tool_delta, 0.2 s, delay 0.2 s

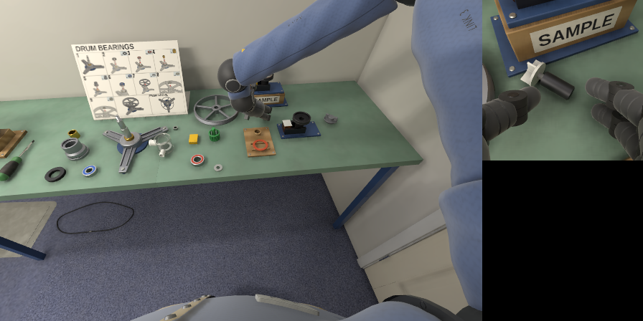R 63 568 750, 23 69 68, 94 3 -35, 51, tips 0 -35 177, 15 33 178, -15 44 180. Base. Camera 604, 0 77 64, 100 0 0

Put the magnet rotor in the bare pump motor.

R512498496497466504496t500501500i500500500m500491499 B500500500
